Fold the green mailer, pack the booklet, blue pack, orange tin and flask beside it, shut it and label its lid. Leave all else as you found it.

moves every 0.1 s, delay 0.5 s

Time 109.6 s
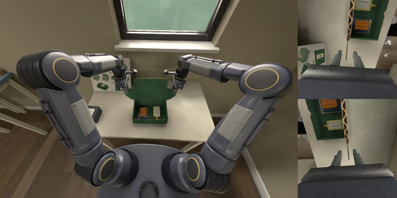C554 R542640369491600500501500600035e581553304 L461640369509600500499500400033e439543302 E503554

R500500498500502500500 L501500499500498500500
R499500493500514500500 L501500494500487500500
R497500488500527500500 L503500488500473500500
R494500483500541500500 L506500482500459500500
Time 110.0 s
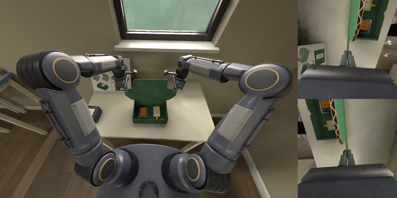C554 R542639369492600500501500600002e581553304 L460640369509600500499500400002e439543302 E503554

R490500481500548500500 L509500481500451500500
R486500481500554500500e486486486 L513500481500445500500
R483500483500555500500 L516499483499445500500
R480499487500554500500 L519499486499445500500
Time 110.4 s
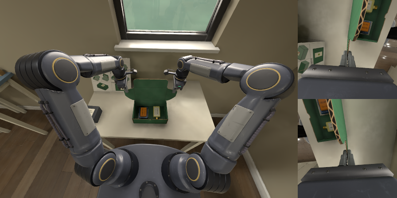C554 R542639367492600502520500598002e580551302 L461640368509600502518500402002e440542300 E503554

R479499490500552500500 L519500490499448500500
R481500493500545501500 L518500493500455500500
R485500496500535501540 L514500495500465500540e525499496
R492500498500519500540 L507499497500480500540e516500499
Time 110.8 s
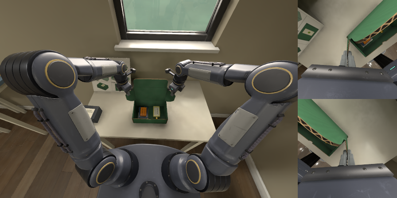C554 R538639361495600507580499561002e575545296 L465639361506600507578500438002e446537293 E503554

R497499498500507500540 L502499498499493500540e507500500
R499499499500501500540 L500499499499499500540
R500499499500500500540 L500499499500500500537
R500499499500500500540
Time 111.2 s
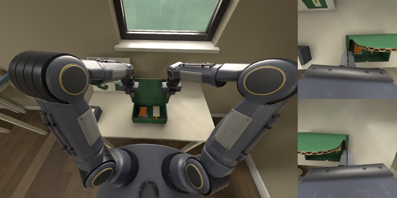C554 R530639358500600509600500498002e566542295 L473639358500600509600500500002e456536290 E503554

R500499499500500500534
hold
hold
hold
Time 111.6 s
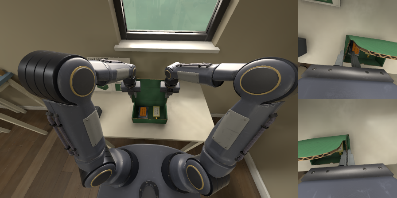C554 R530639357501600509600500496010e565542295 L473639358499600509600500503036e458536290 E503554

R500497499 L500497499
R500482499500499501500 L499482499500501499500
R502466500499502503492 L497466500498498497491
R509456502494518510500 L491456502494482490500
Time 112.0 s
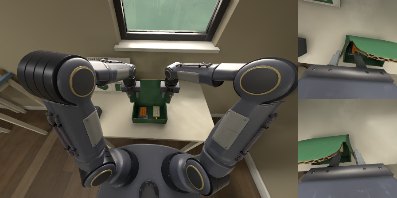C554 R530639357501600509600500496044e566542295 L473639358499600509600500503045e458536290 E503554

R516457505489536518500 L484457506489463482500
R518462509486547523500 L482462510485452478500
R515467511484550524500 L485468511482450477500
R507473513480551524500 L494473513480450477500
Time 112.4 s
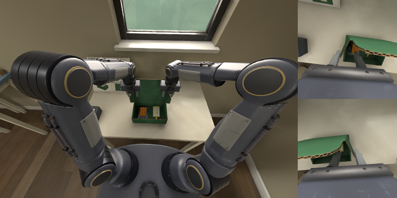C554 R530633358499600508600501495044e567540292 L472633358501600508600499503044e455535287 E503554

R498477514477550523500 L503477515477451477500
R489484515476546522500 L511483515476454479500
R484490515478541520500 L516490514477458481500
R479502511483530515500 L521502510483469486500e507506513
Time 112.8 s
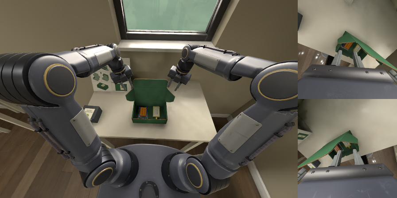C554 R536617361472596499577521439036e573540289 L466617361527596498577479560036e447535288 E503554

R477514506490518509500 L523514505490483491500
R477522502496508504500 L524521501496493496500
R479522500 L520522500
R487513499 L513514499
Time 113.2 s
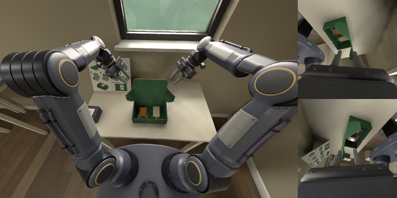C554 R533610367442582497516508402036e575543293 L469610368557582497517492598036e446538295 E503554

L504505498500500500500
L500500498
hold
R500500499500500500464 L500499499500500500464
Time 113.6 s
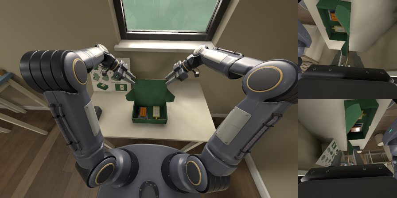C554 R524617369436577500499499400036e574545296 L479617370564577499501500600036e450540299 E503554

hold
hold
hold
hold
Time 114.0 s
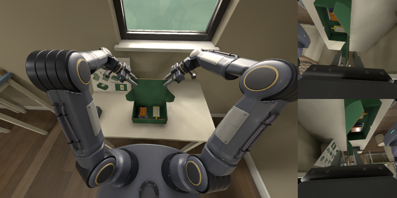C554 R523618369436577500499500400036e574545297 L480619370564577499501500600036e450540299 E503554

R500499499
hold
hold
R500499499502500500500 L500500498502500500500
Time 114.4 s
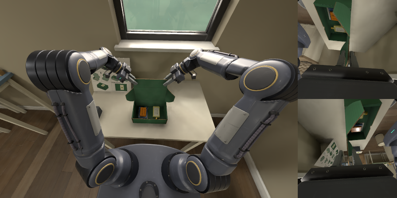C554 R523618369436577500499500400015e574545297 L480619369564577499501500600003e450540299 E503554

R500500495511500500500 L500500495511500500500
R500501491523500500500 L500501491523500500500
R499502487535500500500 L500503487535500499500
R499504486540500500500 L500504486540500498500
R499504489533500500500 L500505489533500499500
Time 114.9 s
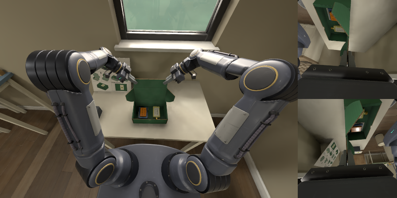C554 R523619369436577500499500400002e574545297 L480619370564577499501500600002e450540299 E503554

R500504493523500500500 L500505493523500499500
R500503497517500500500e517504492 L501504497517500499500e482501493
R499502496517500500500 L501503495517501499500e482502495
R499501495517500500500 L500501494516501499500e487502497
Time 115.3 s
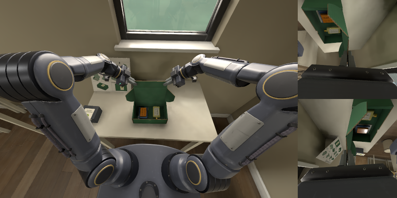C554 R523619366436572527500535406002e580539282 L480619366564572527500465594002e439534283 E503554

R499501495516500500500 L501502494516501499500
R499502496515500500500 L501502496515501500500
R499502497513499500500 L501502497513501499500
R499502497513499500500 L501502497513501499500
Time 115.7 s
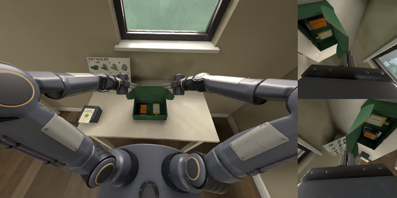C554 R523621363436559549499563423002e586540276 L480621364564559549500436577002e431534277 E503554

R498501498514499500500 L501502497513501499500
R498502497514499500500e492499511 L501503497514501499500
R498502498513499500500 L501502497513501499500
R498502498515499500500e494502516 L501503497515501499500
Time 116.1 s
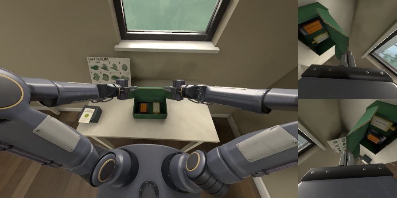C554 R523623362436548560499578437002e595545276 L479623362564548560500422562002e429535278 E503554

R498505498523499500500 L502506497523501499500e506515543
R498509497534499500500 L502510497533502499500e499533569
R499511499540500500500 L502513498540502500500e487556586
R498512500543499500500 L502513500543501499500e483574587
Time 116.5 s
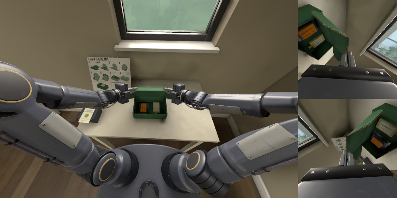C554 R523624361437538568500587451002e593545280 L480624361564537567500412548002e430536283 E503554

R498511500541499500500e521579555 L501512499540501498500e489577573
R498509499534499500500e515570539 L501510499533501499500e490568549
R499505498523500500522 L501506498523501499522e488546527
R498501498512500500500 Le491524511
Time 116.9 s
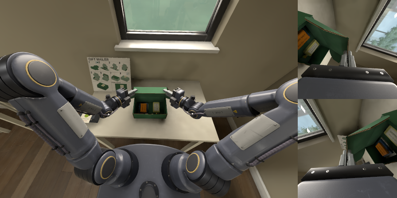C554 R523627360437512576501599485002e597557298 L479627360564511576501401514002e429548307 E503554

hold
hold
hold
hold
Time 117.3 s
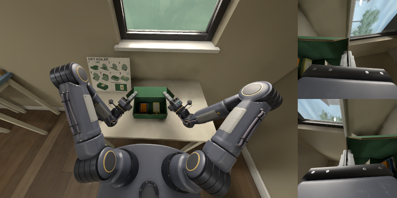C554 R523633360436472572501593537002e603583313 L479633360564471571500407462002e424574327 E503554

R505501493499500500500 L495501494499500500500e491502497
R513504483496500500500 L486504484496500500500e476503491
R524500476495500500500 L474500478495500500500e461498479
R533490476496500500500 L465490477496500500500e463485470
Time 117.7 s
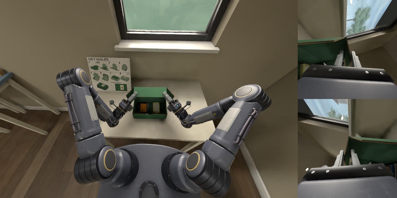C554 R523632360436469571501592540024e603585315 L480633360565469570499409460025e423576328 E503554

R541481488498498500540 L458481488498502501540
R547475506500496498540 L454475507500504502540
R542477521503487494540 L459477522503513506540
R523486526506473488540 L477487527506527512540
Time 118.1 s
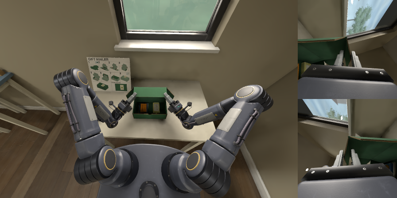C554 R526634356436472572501593537024e606583310 L476634356564471571499407463025e414576324 E503554

R508495527508463483540 L493495527509537517540
R499500524508459480540 L502500524509541519540
R497501518507463481540 L504501518509537518540
R496501513506469485540 L504501513507531515539
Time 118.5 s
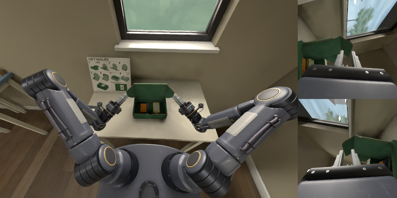C554 R544626355433475570501594535024e608567296 L459626355568474569500406465035e408563310 E503554

R497501507504480490500 L503500508505520510500e513511517
R499500503503490495500
L501499499501502501500
hold
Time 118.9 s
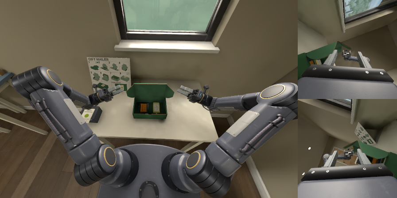C554 R547624365404489525502589546077e603569304 L456624365597489524501411455078e412564314 E503554

hold
hold
hold
hold
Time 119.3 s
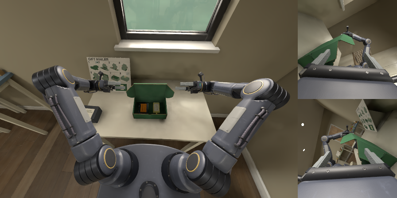C554 R546624368400501500501586551110e599572309 L457624368600500499500414450110e415566318 E503554

hold
R492499512 L507499513
R482499525e488511518 L517499525
R464500526e482509521 L535500525
R452501517e480503517 L548501514
R452504505e483501513 L548505503
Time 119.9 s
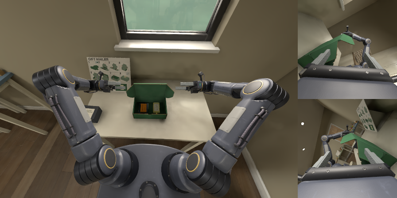C554 R546624368400500501501586551110e600572309 L457624368600500499500414449110e415566318 E503554

R463511499499501500500 L536512498
R479521496 L520521495499500500500
R492528494498500500500 L507528494498500500500
R498532493498500500500 L501532493498500500500
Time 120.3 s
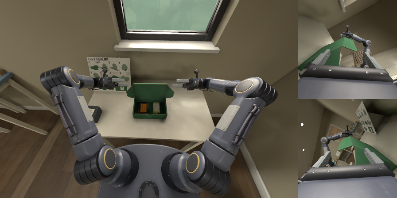C554 R536625376400500500500586551110e593575315 L467625376600500499500414449110e421569323 E503554

R498532493498500500500 L502532493498499500500
R490526494 L510527494
R481517496 L519519496e511510509
R475509498 L525510497500500501500
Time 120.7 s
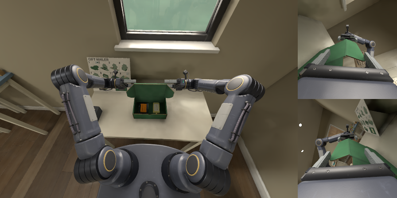C554 R523631376400500501501587550110e591578319 L479631376600500499499413450110e424572327 E503554

R475505499 L528506497
R475501500 L527502498
R476499500 L525500498
R485499499 L517499499
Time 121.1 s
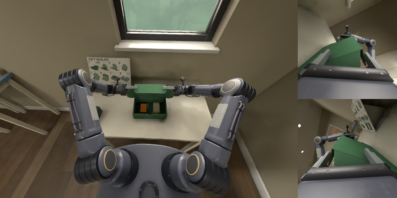C554 R519643374400500501500588548110e590585323 L483643374600499500499412452110e425579331 E503554

R491499498
hold
R495498498
R495499497502500500500 L503500497502500500500
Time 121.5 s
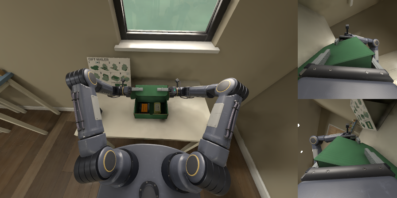C554 R511645374400500501500588548110e587586325 L491645374600500500500412452110e429579332 E503554

R495501490511500500500e499499500 L503502490511500500500
R495504482521500500500 L503505482521500500500
R495508477528500500500 L503509478528500499500
R495510477530500500500 L503511477530501499500
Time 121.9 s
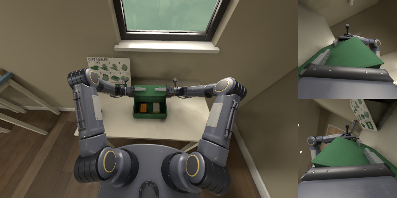C554 R509645374400500501501588548110e586586325 L494645374600500500500412452110e429579332 E503554

R495513478530499499500 L503513479530501499500e497506502
R495515479530499499500 L503515479531501499500e497509503
R495516481530499500500 L503517481531501499500e496512504
R495517483530500500500 L503519483531501499500e495515505
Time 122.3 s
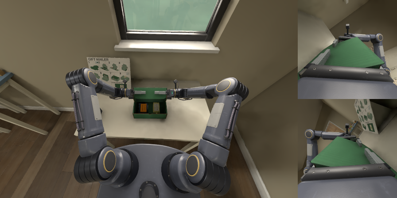C554 R509647369400500501501573568110e589585324 L494647369600500500500427432110e427578331 E503554

R495518486529500500500 L503519486529501499500
R497517488526499500500 L503517488526500499500
R501510491516499499500 L499511491516500499500
R507503493507500498500 L493504493507500501500
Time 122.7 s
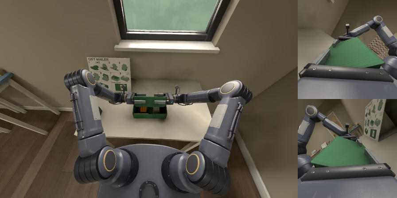C554 R509654360400500501501534594110e593589323 L493654360600500500500466406110e425581332 E503554

R512500489504500493500 L487501489505501507500
R515501484505500486500 L484502484506501514500
R513503482504499479500e493454486 L484504482504500521500
R510505482501500475500 L487506481501500525500
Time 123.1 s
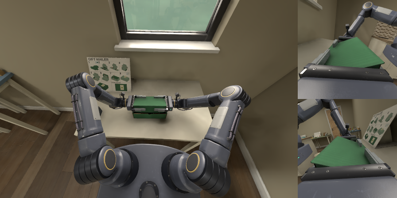C554 R509660356400500501501504600110e597595322 L493660357600500499499495400110e422586333 E503554

R507507480499500475500 L490508480499500526500e519457480
R506509478498500478500 L492509478499500523500e519465482
R504511479499500484500 L495511479499499517500
R502512482499500490500 L497513481499500511500
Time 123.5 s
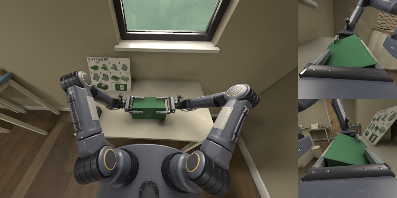C554 R514660352401517501501499600110e598584318 L489660352599516499499501400110e422577328 E503554

R501509489500500495500 L498509488499500506500
R500503496500500498500
hold
hold
